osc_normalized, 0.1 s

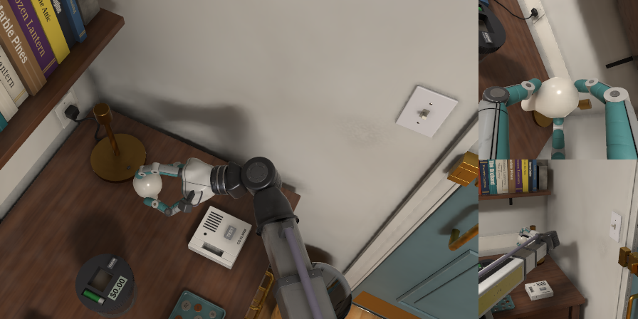R 420 616 255, -32 89 -32, 76 45 48, 57, tips 0 -37 146, 30 18 145, -33 19 146. Camera 84 285 1161, 46 18 -87, 44 -90 4

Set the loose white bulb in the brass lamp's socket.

[0.000, 0.002, 0.063, 0.000, 0.000, 0.000, 0.40, 0.000, 0.000, 0.000, 0.000, 0.000, 0.000, 0.000, 0.000, 0.000]
